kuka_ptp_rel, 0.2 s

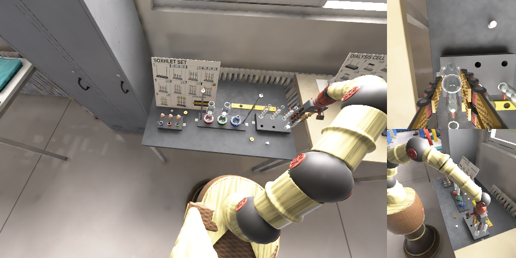R joints 25 39 26 67 0 47 -37, 664 -300 893, 0 0 -100, -19 98 0, 34. Torso joints 268. Base. Camera 39 204 1737, 40 12 -91, 29 -96 0

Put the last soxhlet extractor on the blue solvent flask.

PTP_REL {A1 -0.46, A2 -2.82, A3 -0.41, A4 1.48, A5 -0.02, A6 1.72, A7 0.49}
GRIP(30.1)
